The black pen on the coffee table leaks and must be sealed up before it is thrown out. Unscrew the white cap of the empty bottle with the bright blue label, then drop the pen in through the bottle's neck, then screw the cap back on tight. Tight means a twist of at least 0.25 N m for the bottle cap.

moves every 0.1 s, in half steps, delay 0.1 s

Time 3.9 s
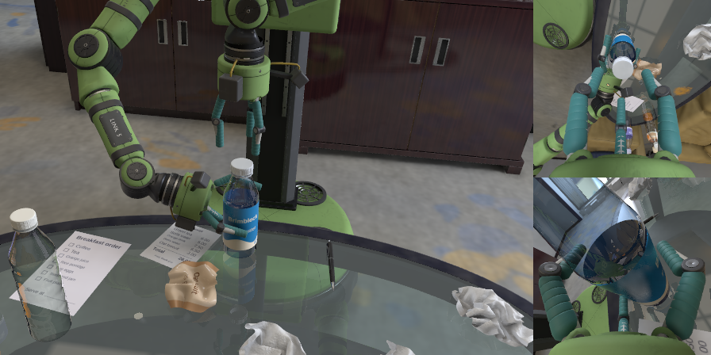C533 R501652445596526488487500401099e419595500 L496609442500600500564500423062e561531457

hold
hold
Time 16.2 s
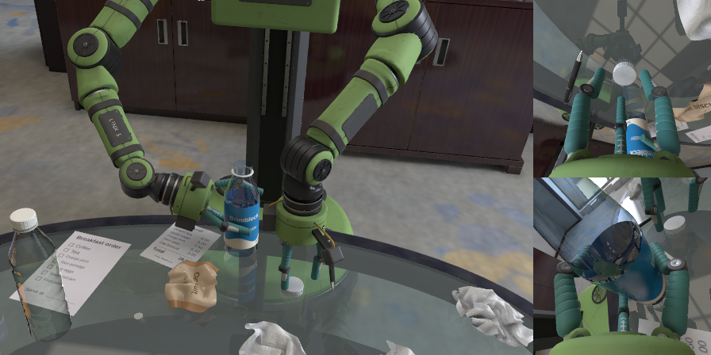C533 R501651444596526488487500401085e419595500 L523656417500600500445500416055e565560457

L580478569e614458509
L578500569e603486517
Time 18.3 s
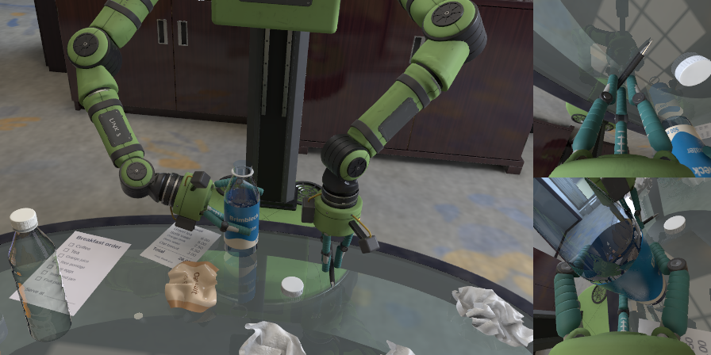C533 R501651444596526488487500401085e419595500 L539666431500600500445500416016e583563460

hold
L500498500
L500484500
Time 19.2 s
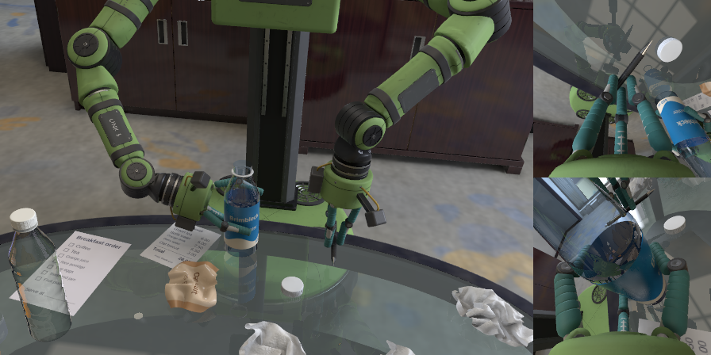C533 R501651444596526488487500401085e419595500 L538645430484599499434488426016e601551466

L477366503470566575500
L465368507460564575500
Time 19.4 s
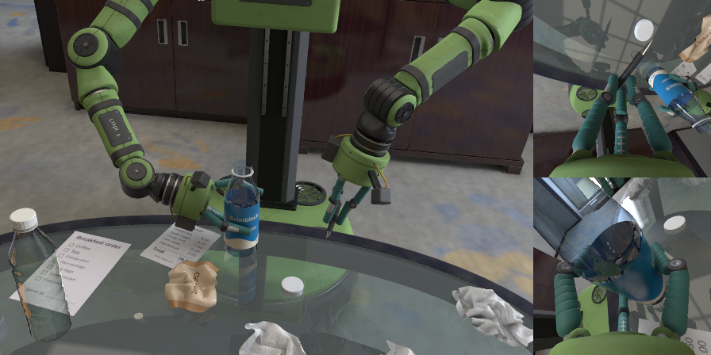C533 R501651444596526488487500401085e419595500 L537632431461592497425466443016e612551473

L453368512453560576500
L434376520444554578500
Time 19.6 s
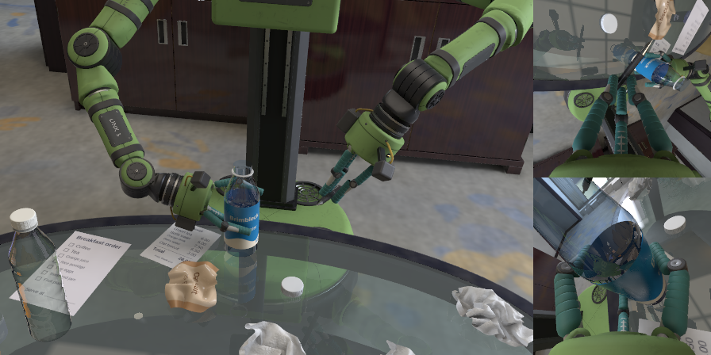C533 R501651444596526488487500401085e419595500 L533620432439580496427442464016e618553480

L417390525438548580500
L400418531433540576500
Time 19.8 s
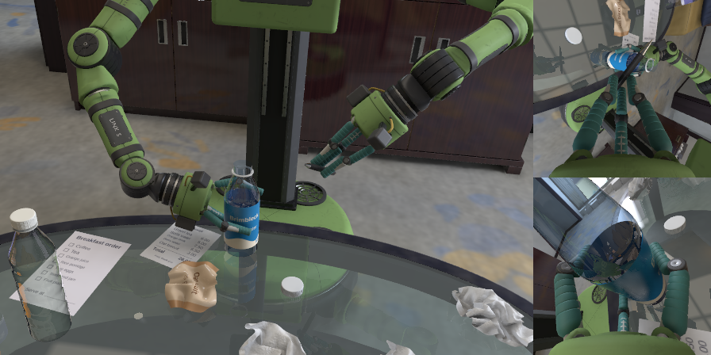C533 R501651445596526488487500401085e419595500 L527608434421561496439421488016e621558484

L388444536430530576500
L388470536434522571500
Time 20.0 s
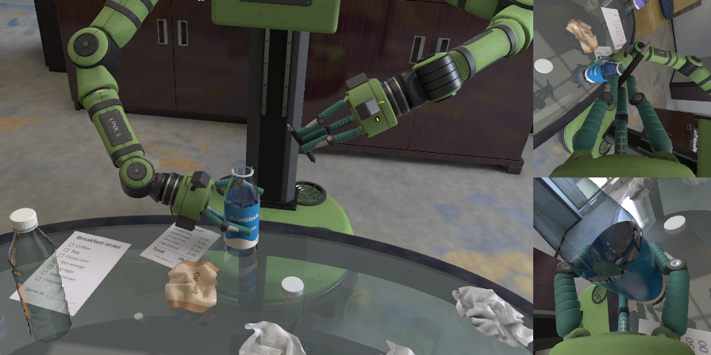C533 R501651445596526488487500401085e419595500 L517601437408540496460409514016e620567485

L400488531439512564500
L428500522455504546500
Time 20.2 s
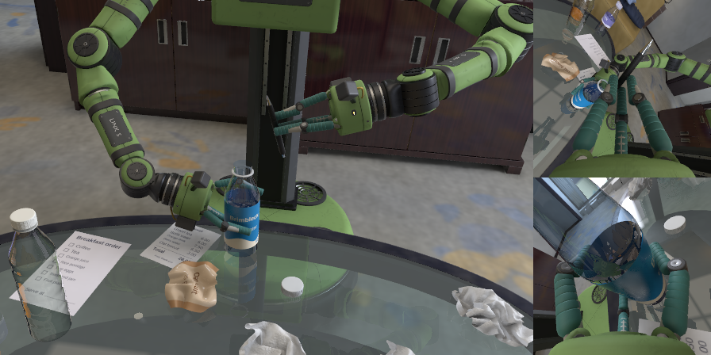C533 R501651444596526488487500401085e419595500 L507598440402517496482408536016e615580487

L454504516476498527500
L478500507490498510500
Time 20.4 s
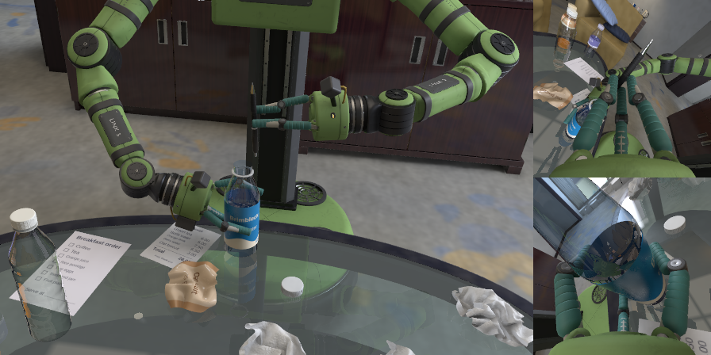C533 R501651444596526488487500401085e419595500 L500598442400503496496412548016e610588489

hold
L497500500
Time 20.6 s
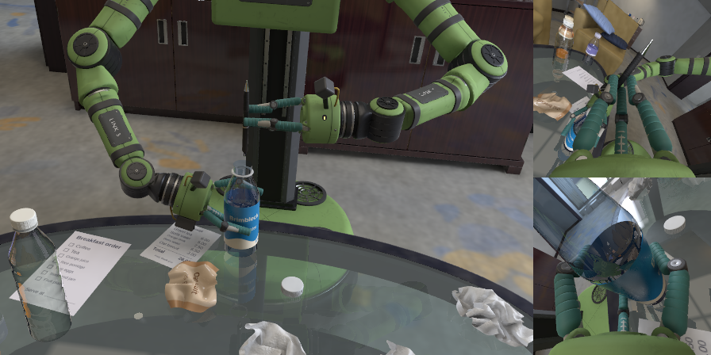C533 R501651444596526488487500401085e419595500 L499598443400500495497413550016e609589489

hold
hold
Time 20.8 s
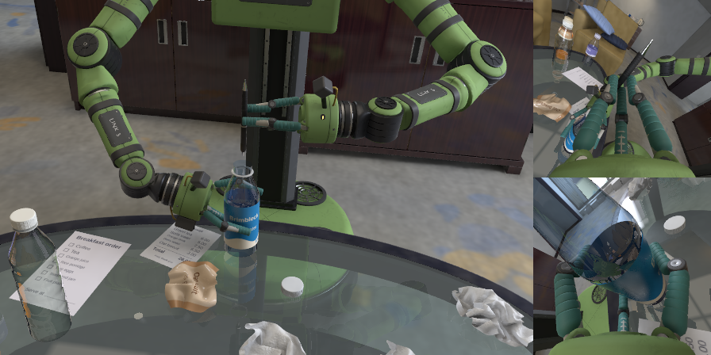C533 R501651444596526488487500401085e419595500 L498598443400500495497413550016e609589489

L500512500
L500524500
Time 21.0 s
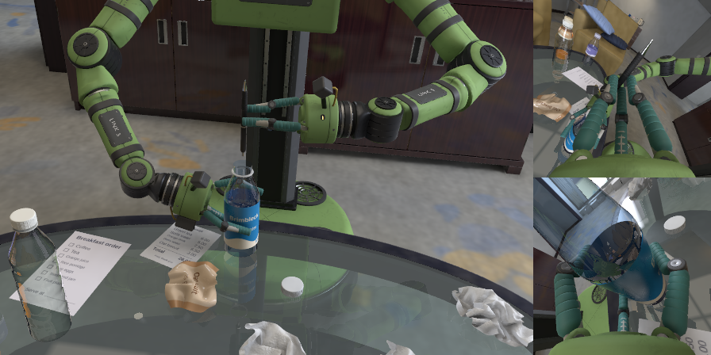C533 R501651444596526488487500401085e419595500 L498599443400500495497413550016e609589489

L500546500
L500558500
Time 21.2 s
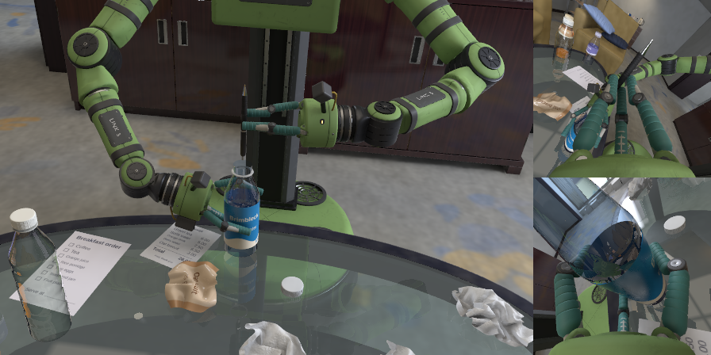C533 R501651444596526488487500401085e419595500 L498602443400500495497413550016e608591490

L500560500
L500550500
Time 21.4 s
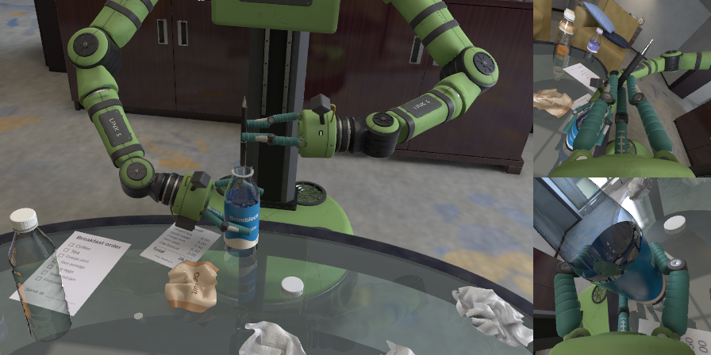C533 R501651444596526488487500401085e419595500 L498608443400500495498413550016e606594492

L498530501
L500514500500500500516
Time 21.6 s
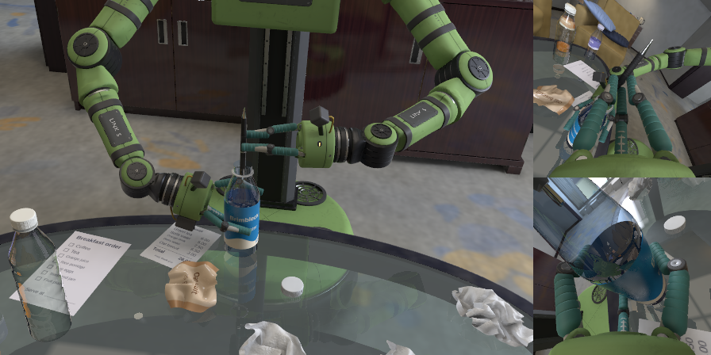C533 R501651444596526488487500401085e419595500 L498612443400500495498413550016e605596492

hold
hold
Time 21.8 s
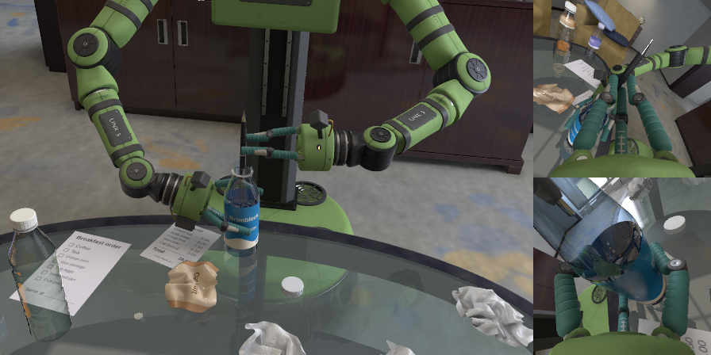C533 R501651444596526488487500401085e419595500 L498613443400500495498413550028e605596492

hold
hold
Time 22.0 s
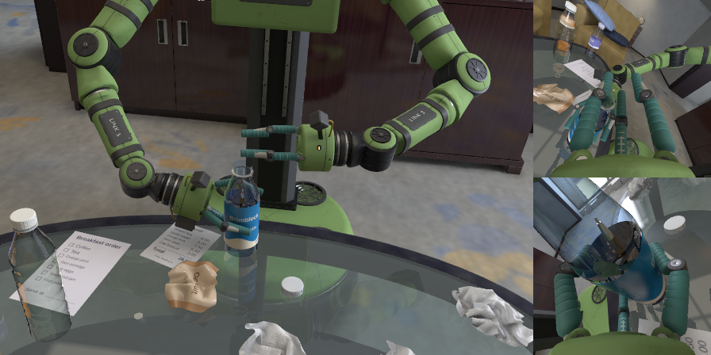C533 R501651444596526488487500401085e419595500 L498612443400500495498413550032e605596492

hold
L513498500
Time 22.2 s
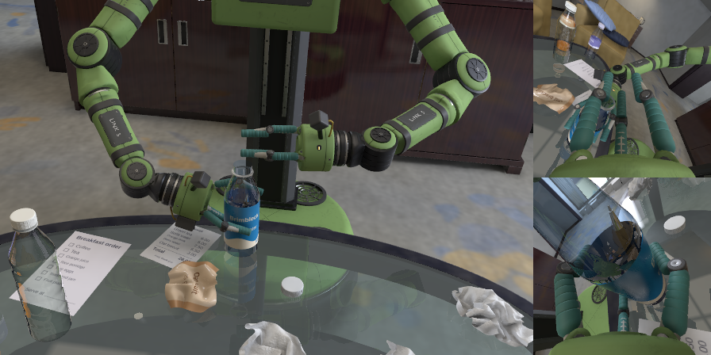C533 R501651444596526488487500401085e419595500 L498612443400500495498413550032e605596492

L528496500503500498500
L554494500516498485500
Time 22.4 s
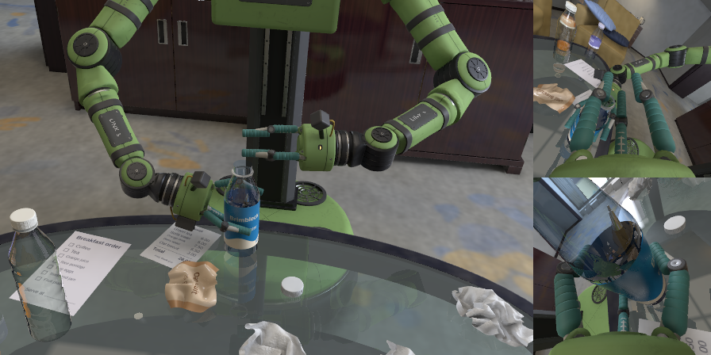C533 R501651444596526488487500401085e419595500 L501612443400500495497413549032e606595493

L573494495533498471500
L568506474552492456500
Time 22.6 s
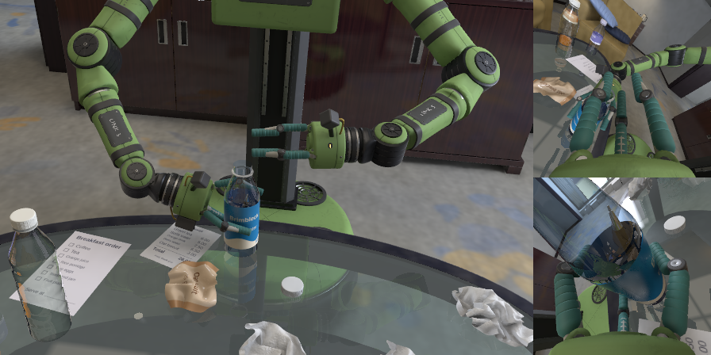C533 R501651444596526488487500401085e419595500 L507612443401509495490410541032e613589493

L554524452563488445500
L534538434568478438500e495382417
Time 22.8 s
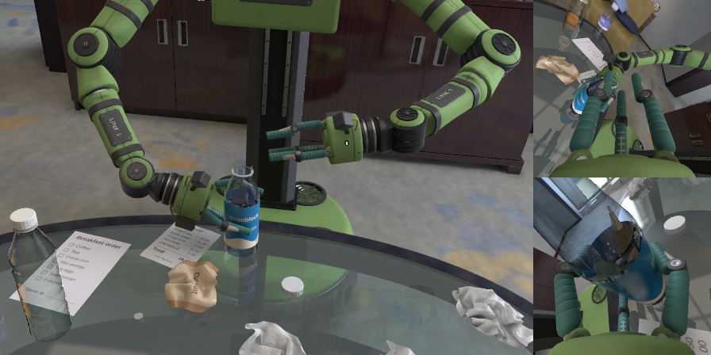C533 R501651445596526488487500401085e419595500 L512613439404526495473406522032e616579488

L524546424570470434500
L517554425567462434530
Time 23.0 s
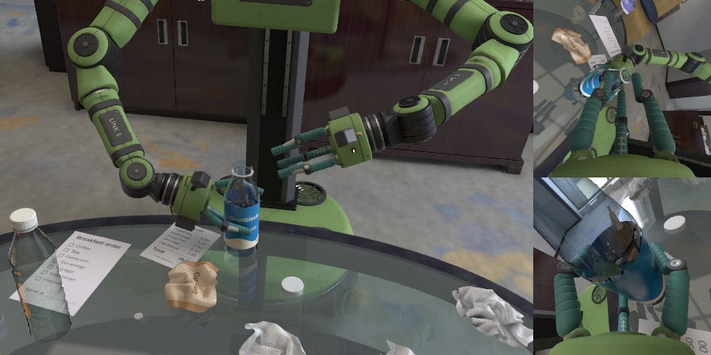C533 R501651444596526488487500401085e419595500 L515618432412547496453412498032e614568479

L514564428565452430500
L516576434562444427500
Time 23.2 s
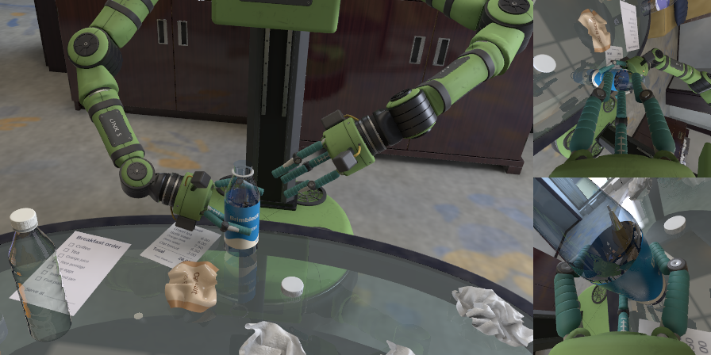C533 R501651444596526488487500401085e419595500 L516624426425566497437427473044e607559471

L515586442556434422500
L517594453547426421500
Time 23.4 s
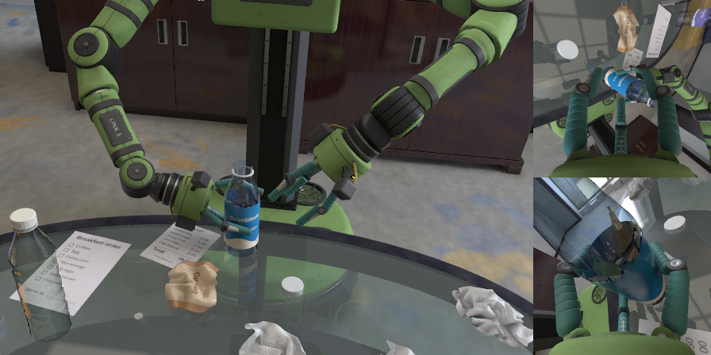C533 R501651444596526488487500401085e419595500 L517631420443582498430451448062e595552463

L515598465536420420500e338476450
L514596476527422425500e351524473
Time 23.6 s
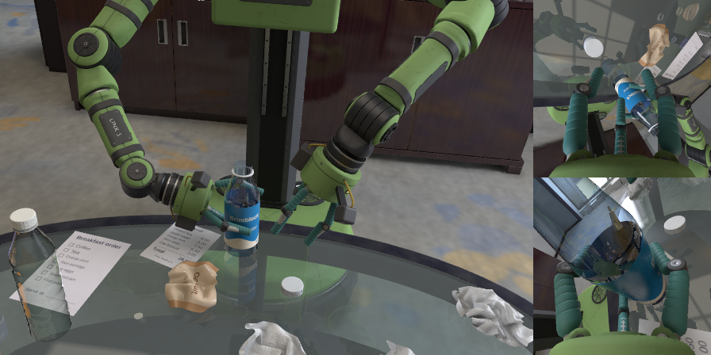C533 R501651444596526488487500401085e419595500 L519640416467594498437476426062e581549458

L508586488517434438500e374556490
L504570499509450454500e410568503
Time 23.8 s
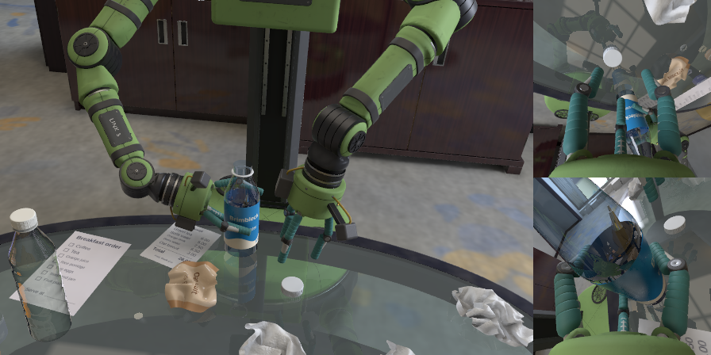C533 R501651444596526488487500401085e419595500 L520649414488599499452494413062e568554456

L501544504503472475500e450548504
L499524506501488489500e478528505
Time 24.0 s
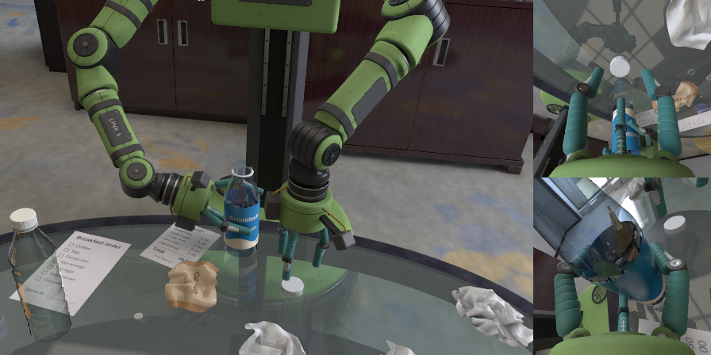C533 R501651444596526488487500401085e419595500 L521653414499600500462500408062e562559457

L500510503e494510502
Le498506501
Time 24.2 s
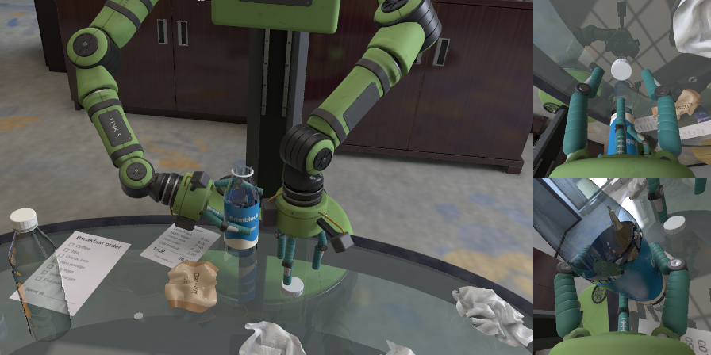C533 R501651444596526488487500401085e419595500 L521654414500600500463500407062e561560457

hold
L498500501
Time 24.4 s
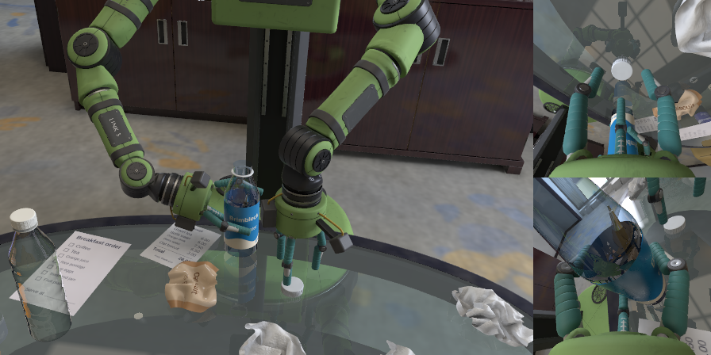C533 R501651444596526488487500401085e419595500 L520655414500600500463500407062e561560457

hold
L500504500
L500514500
L500530500
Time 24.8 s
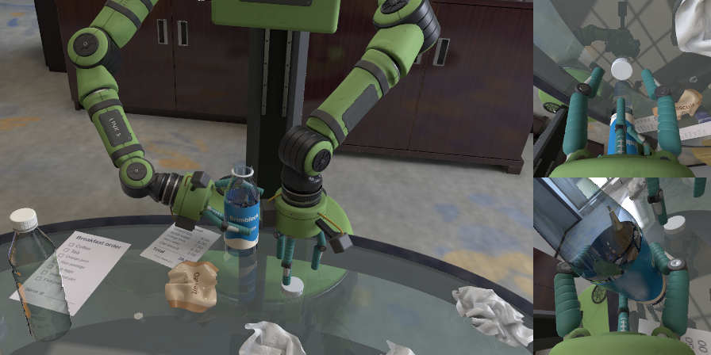C533 R501651444596526488487500401085e419595500 L521655414500600500463500407062e561561457

L500544500
L503550500
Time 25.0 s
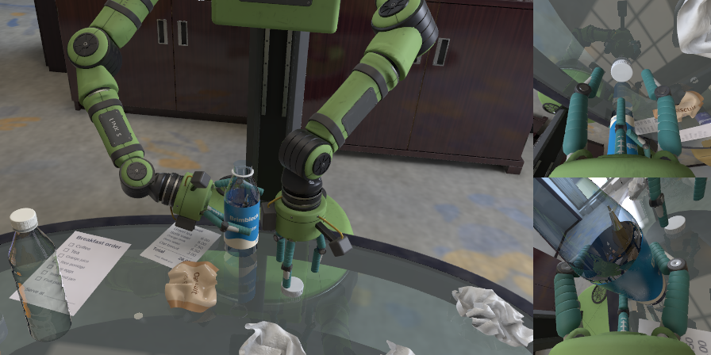C533 R501651444596526488487500401085e419595500 L520658414500600500463500407062e560564458

L503540500
L502526499
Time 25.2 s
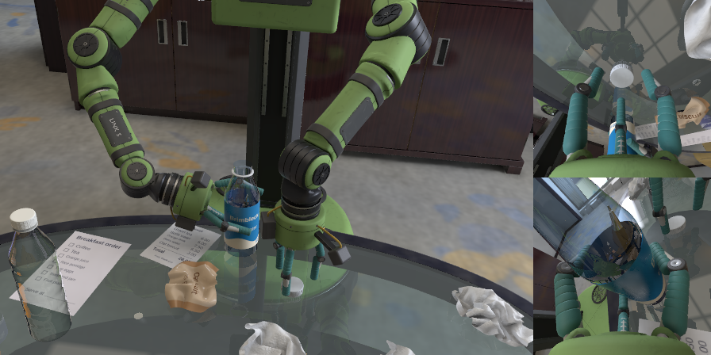C533 R501651444596526488487500401085e419595500 L521663414500600501463501407062e558568459

hold
L500504500500500500469
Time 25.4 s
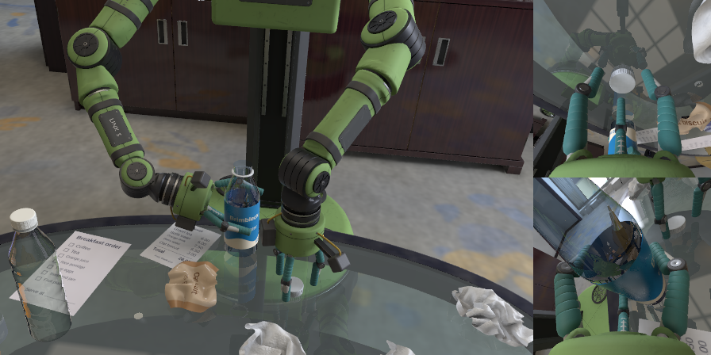C533 R501651444596526488487500401085e419595500 L521665414500600500463500407062e557569459

hold
hold
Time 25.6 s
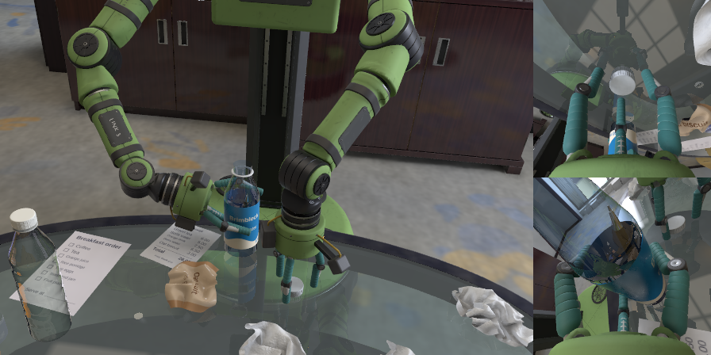C533 R501651444596526488487500401085e419595500 L521665414500600500463500407056e557569459

hold
hold
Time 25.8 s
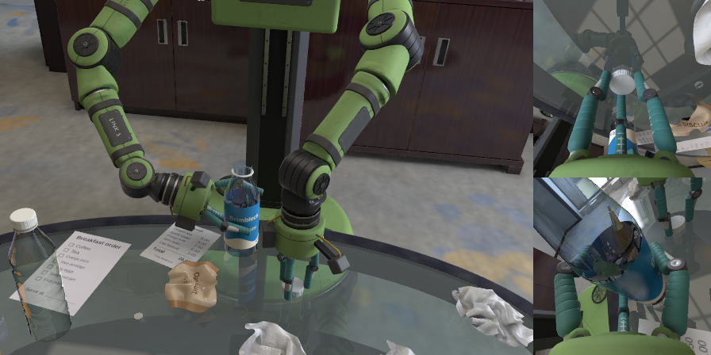C533 R501651444596526488487500401085e419595500 L521665414500600501463501407038e557569459

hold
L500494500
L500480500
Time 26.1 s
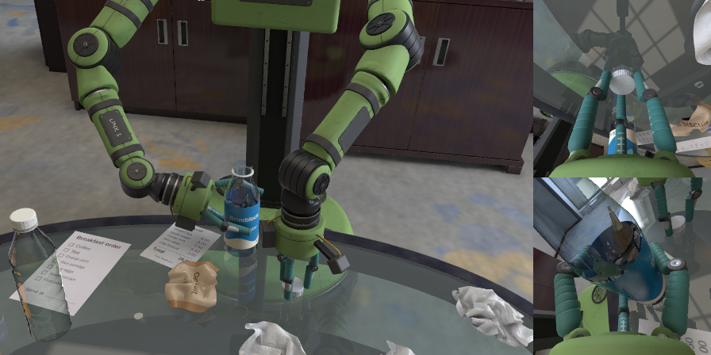C533 R501651444596526488487500401085e419595500 L521665414500600501463501407038e557569459

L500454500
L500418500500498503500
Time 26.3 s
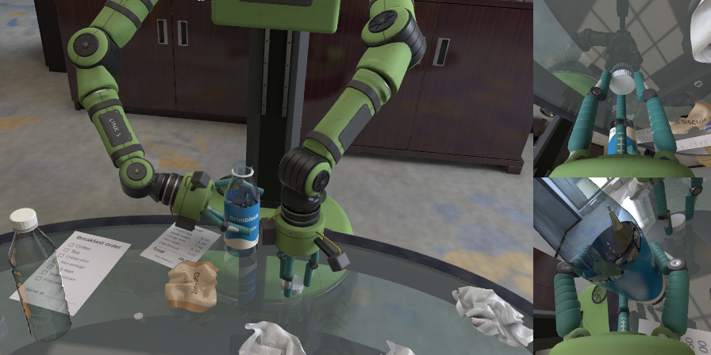C533 R501651444596526488487500401085e419595500 L521662414500600500463500407038e559566458

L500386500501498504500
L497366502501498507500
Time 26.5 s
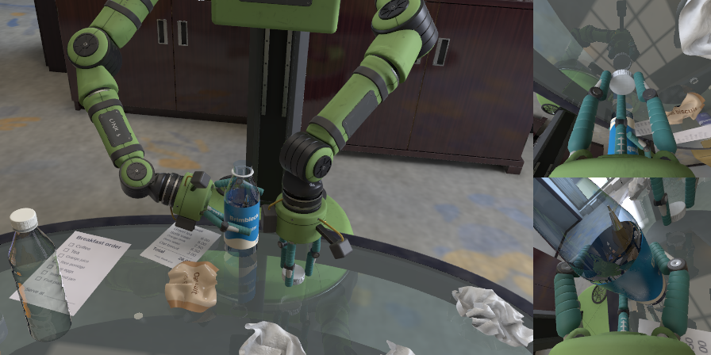C533 R501651444596526488487500401085e419595500 L521652414499600500463499407039e564558456

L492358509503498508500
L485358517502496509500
